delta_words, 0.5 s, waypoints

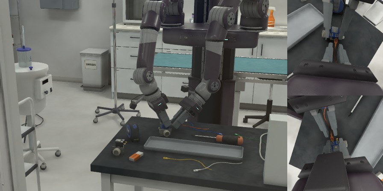R 92 580 1497, 41 90 14, 33 0 -94, 27. L 131 597 1520, -67 70 -24, -33 1 94, 19. Base. Camera 631, 0 30 95, 100 0 0

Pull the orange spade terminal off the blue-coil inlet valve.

R left 2 tipaway 0 open 15 L down 1 tipaway 0 B500500500
